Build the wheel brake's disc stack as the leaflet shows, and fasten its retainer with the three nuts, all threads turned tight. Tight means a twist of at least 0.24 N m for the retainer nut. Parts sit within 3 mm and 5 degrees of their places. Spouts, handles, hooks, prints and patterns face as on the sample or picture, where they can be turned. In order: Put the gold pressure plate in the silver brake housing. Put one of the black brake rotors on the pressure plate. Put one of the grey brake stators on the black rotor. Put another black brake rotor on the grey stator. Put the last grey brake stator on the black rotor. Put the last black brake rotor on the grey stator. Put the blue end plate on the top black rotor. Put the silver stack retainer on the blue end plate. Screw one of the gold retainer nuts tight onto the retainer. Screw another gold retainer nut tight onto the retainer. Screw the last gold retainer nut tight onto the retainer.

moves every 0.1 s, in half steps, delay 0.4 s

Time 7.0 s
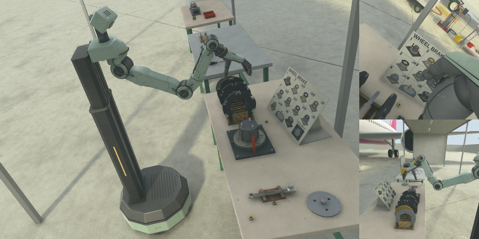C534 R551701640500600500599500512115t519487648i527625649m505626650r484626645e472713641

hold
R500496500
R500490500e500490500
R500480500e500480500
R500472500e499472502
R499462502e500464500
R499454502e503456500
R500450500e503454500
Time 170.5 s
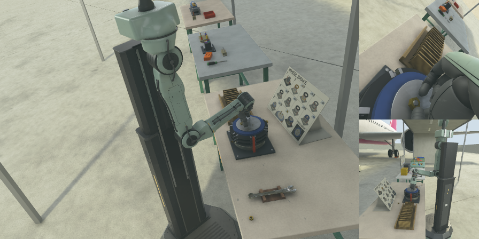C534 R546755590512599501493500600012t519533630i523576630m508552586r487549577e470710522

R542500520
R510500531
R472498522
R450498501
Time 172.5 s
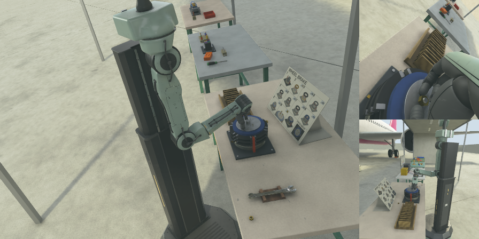C534 R549755586512599501493500600010t523536629i523579631m508552589r487548579e471710522

R458500480t503502499
R488502469
R528502478
R548500495
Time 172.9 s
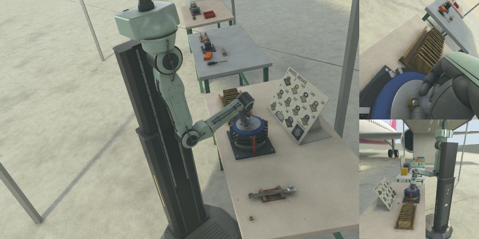C534 R546755590512599501493500600012t519533630i523577630m508552589r487548579e470710521

R529498508
R491500513
R480498511
hold
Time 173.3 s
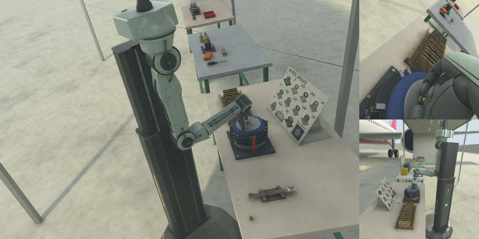C534 R547755586512599501493500600010t522536629i523579631m508552589r487548579e469710521

hold
hold
hold
hold
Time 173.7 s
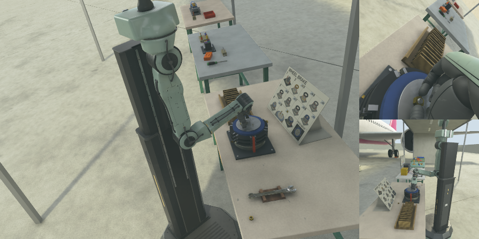C534 R547755588512599501493500600009t522536628i523577630m508552589r487548579e471710522

R506500502
R513502506
R516502512
R511500515
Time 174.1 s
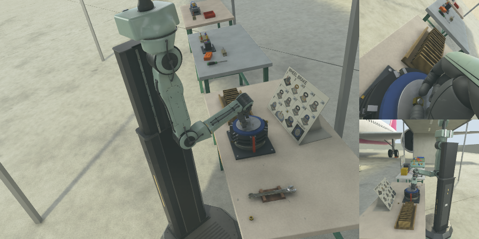C534 R547755588512599501493500600009t522536628i523577630m508552589r487548579e470710522

R481500509
R453500497t500501500
R457500477
R483502468t504503499
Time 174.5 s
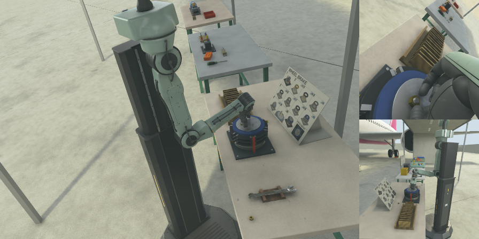C534 R550755590512599501493500600010t522535629i523577630m508552589r487548579e474709523

R525502478
R550502499
R545500520t499500500
R512500531
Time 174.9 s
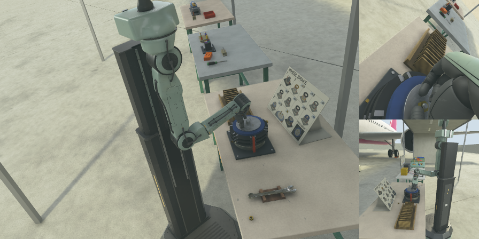C534 R544755586512599501493500600009t522536629i523577630m508552589r487548579e467710520

R472498522
R447498502
R459500478t503502499
R488502469t505503499
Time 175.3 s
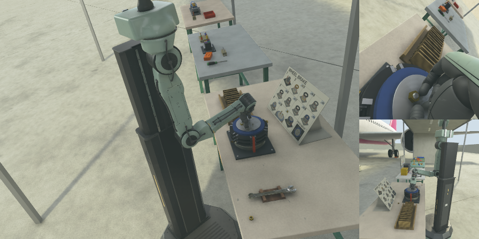C534 R551755589511599501493500600009t522537629i523577631m508552589r487548579e473709523

R528502478t502501500
R550502499
R545500520t499500500
R512500531
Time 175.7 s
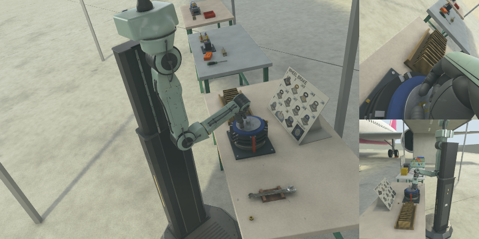C534 R544755586512599501493500600009t522536629i523577630m508552589r487548579e467710520

R472498522
R447498502
R459500478t503502499
R486502468t504503499
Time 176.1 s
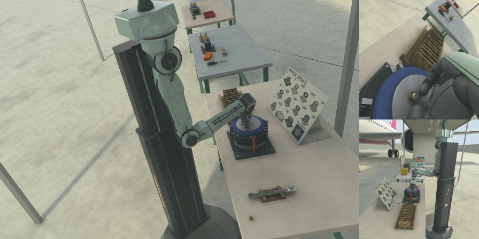C534 R551755590511599501493500600009t522537629i523577631m508552589r487548579e474709523

R528500478
R550500499
R545500520
R512502531
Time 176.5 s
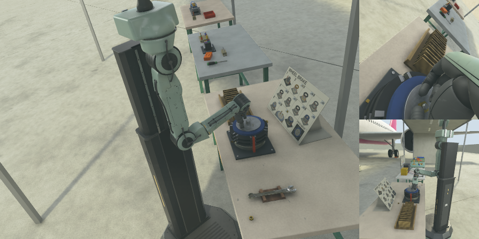C534 R544755586512599501493500600009t522536629i523577630m508552589r487548579e467710520

R472498522
R449498503
R458500480
R486500468
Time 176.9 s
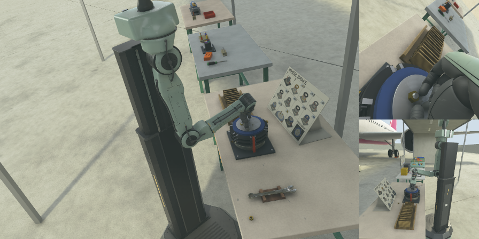C534 R551756590511599501493500600009t523537629i523577631m508552589r487548579e474709523

R528500478
R553502498
R545500520
R512502531
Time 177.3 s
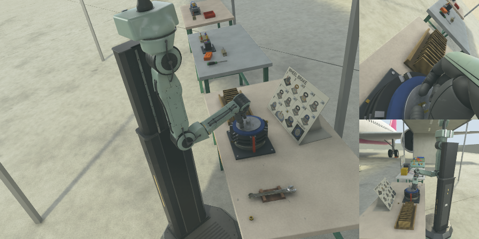C534 R544755586512599501493500600009t522536629i523577630m508552589r487548579e467710520

R472500522
R451498504
R470498491
R502500487
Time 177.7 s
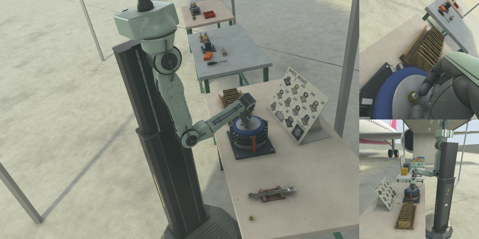C534 R551756590511599501493500600009t523536629i523577631m508552589r487548579e474709523

R516500492t501502499
hold
hold
hold
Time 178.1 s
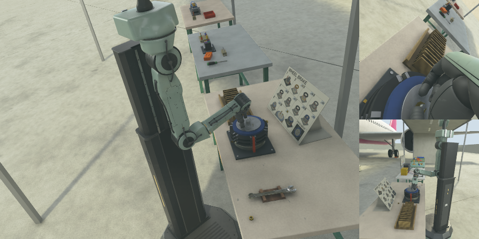C534 R545755589512599501493500600010t522536629i523577630m508552589r487548579e469710521

Rt500499500
R500500500
R503500500500496500500t500498500i500501500
R503500500500486500500
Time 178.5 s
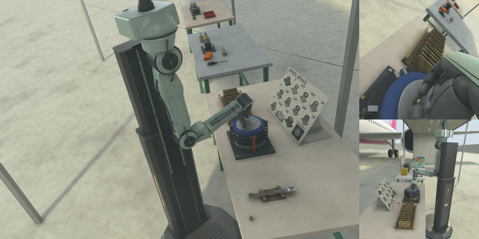C534 R547755588512599501493500600008t522537628i523576630m508552589r487548579e470710522

R500500500500478500500
R499500502500474500500
R499500502500474500500
R500500500500476500500
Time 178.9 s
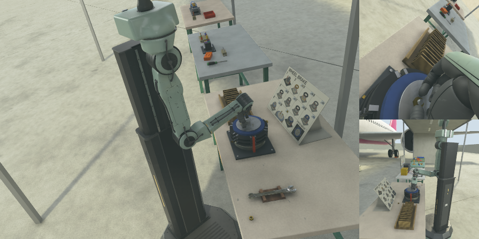C534 R547755588512599501488500599010t522535628i523577631m508552589r487548579e471710522

R501500498500484500500
hold
hold
hold
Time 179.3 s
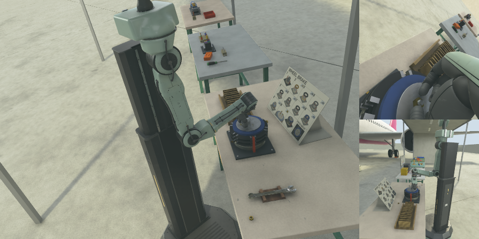C534 R547755588512599504469500595011t522535628i523577631m508552589r487548579e476709524

R499500502t500503500i500497500
R500500503t500505500i501495500
hold
Ri501495500
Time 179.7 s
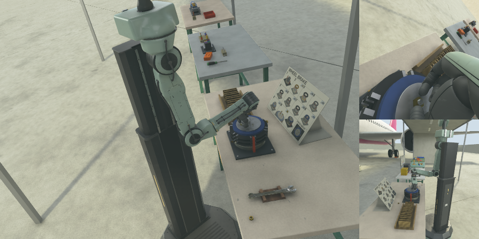C534 R547755588512599504467500594011t522535628i523577631m508552589r487548579e477709524

Rt500497500i500495500
Ri500495500
Rt500501499i500497498
Rm500500498r500500499
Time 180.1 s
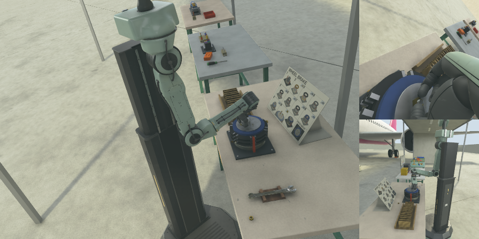C534 R547755589512599504467500594004t522539629i524572631m508552589r487548579e477709525

Rt500504499i501497498m500500497r500500498
Rt500504499i501496498m500500497r500501497
Ri501495498m500500497
Rt500505499i501494498r500500498
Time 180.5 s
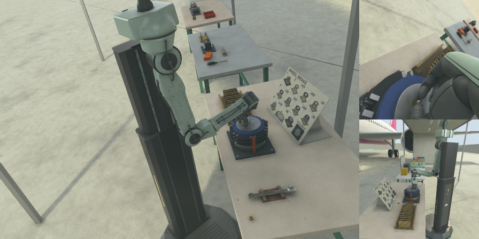C534 R547755589512599504467500594004t522538628i524570630m508552589r487548579e477709525

Rt500505498i501493497m500500498r500500498
Rt500506498i501492497
Rt500507497m500500499
Rt501508497i502491496m500500499r500500499
Rt501509496i502490495
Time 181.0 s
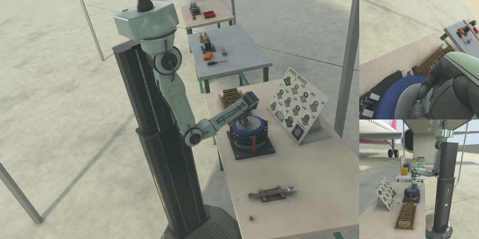C534 R547755589512599504467500594003t522539629i524570631m508552585r487549575e477709525

hold
Rt501510496m500500498r500501499
R500502500500504500500t501510495i502489494
R500502500500514500500
R501502498500520500500t501512495i502488494r500500499
R501502498500520500500
R501502498500518500500t502513494i502487493m500501499r500500498
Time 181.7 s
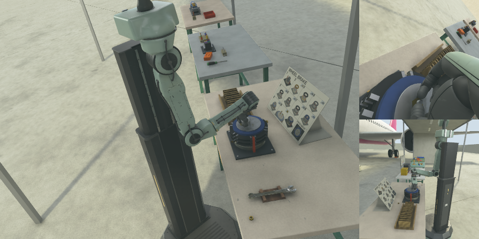C534 R547755589512599504468500595003t522539629i525570631m508552582r487550573e477709524

R501502498500516500500
R501502498500514500500t504514493i502486492m500500499
R501502498500512500500
R503502500501512498500t505515492i503484491m500500499r500500499
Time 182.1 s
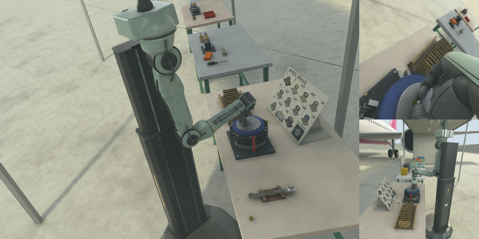C534 R547755589512599502480500598003t521539629i525570631m508552582r487550573e474709523

R504502498501514498500
R504502498500514500500t506517492m500500498
R504502498500514500500
R504502498500514500500t507518491i503483490m500500499r500501499
